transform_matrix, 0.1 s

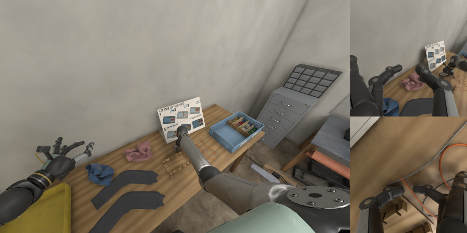R 633 -260 5, 2 -4 -100, -37 -93 3, 15, tips 0 -17 129, 23 99 132, 0 16 131, -23 102 129. L 555 237 398, 85 -48 -21, -49 -87 0, 28, tips 0 24 145, 23 -103 129, 0 -22 147, -23 -102 129. Base. Camera 135 -27 817, 72 -26 -64, -33 -94 0
right matrix: 0.927 -0.374 0.024 0.633 -0.372 -0.927 -0.042 -0.260 0.038 0.030 -0.999 0.005; gripper: 0.015; thumb: 0.000 -0.017 0.129; index: 0.023 0.099 0.132; middle: 0.000 0.016 0.131; ring: -0.023 0.102 0.129
left matrix: 0.182 -0.488 0.854 0.555 -0.097 -0.873 -0.478 0.237 0.979 0.004 -0.206 0.398; gripper: 0.028; thumb: 0.000 0.024 0.145; index: 0.023 -0.103 0.129; middle: 0.000 -0.022 0.147; ring: -0.023 -0.102 0.129
base: 0.000 0.000 0.000

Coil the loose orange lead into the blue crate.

right matrix: 0.928 -0.372 0.026 0.633 -0.371 -0.928 -0.043 -0.260 0.040 0.030 -0.999 -0.001; thumb: 0.000 -0.018 0.129; index: 0.023 0.104 0.128; ring: -0.023 0.103 0.129
left matrix: 0.181 -0.488 0.854 0.555 -0.097 -0.873 -0.478 0.237 0.979 0.004 -0.205 0.398
